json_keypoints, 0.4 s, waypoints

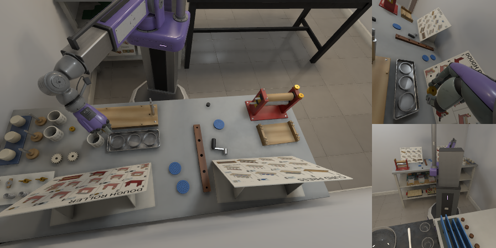R 695 -2 1049, 3 -1 -100, 42 91 0, 16, tips 15 30 122, 24 61 122, 6 63 122, -8 28 64, -17 31 56. Base. Camera 933 317 1705, -44 -1 -90, -16 98 7
{"arm": {"points": [690.6, -0.4, 1168.9, 687.1, -18.4, 1048.9, 702.4, 14.7, 1049.0], "thumb": [14.9, 30.2, 121.7], "index": [23.6, 60.5, 122.5], "middle": [5.8, 62.8, 122.4], "ring": [-7.7, 28.3, 63.7], "little": [-17.3, 31.1, 56.2]}, "base": [0.0, 0.0, 0.000]}

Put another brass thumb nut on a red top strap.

{"arm": {"points": [696.0, 151.6, 1175.1, 698.0, 141.9, 1055.0, 702.5, 162.7, 1055.3], "thumb": [16.9, 49.2, 114.7], "index": [22.1, 52.4, 120.5], "middle": [5.6, 52.9, 118.2], "ring": [-7.8, 28.3, 62.8], "little": [-16.9, 31.2, 56.7]}, "base": [0.0, -0.2, 0.000]}
